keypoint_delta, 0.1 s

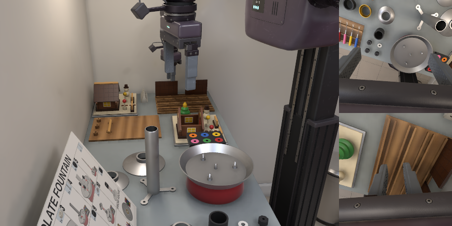R 4 503 1420, 0 100 -1, -48 1 88, 24. L 20 239 688, 0 100 0, -36 0 93, 110. Base. Camera 665, 0 43 90, 100 0 0

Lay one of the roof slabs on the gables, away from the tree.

R492506559490500498513500506 L500500500500500500500500500 B500500500
